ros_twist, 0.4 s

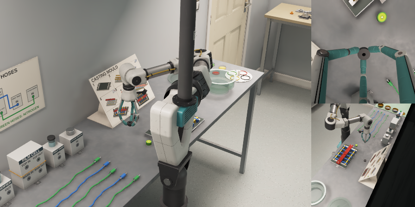R 425 -336 113, 0 0 -100, -26 97 0, 24, tips 0 -16 199, 16 10 201, -16 10 200. Base. Camera -562 1208 1298, 41 -76 -51, -88 -48 0

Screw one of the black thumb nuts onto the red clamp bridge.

twist: {linear: {x: -0.001, y: 0.000, z: 0.000}, angular: {x: 0.00, y: 0.00, z: 0.00}}
gripper: {position: 0.009}
thumb: {thumb_x: 0.000, thumb_y: 0.000, thumb_z: 0.000}
index: {index_x: 0.000, index_y: 0.000, index_z: 0.000}
middle: {middle_x: 0.000, middle_y: 0.000, middle_z: 0.000}
cmd_vel: {linear: {x: -0.126, y: -0.267}, angular: {z: -0.004}}
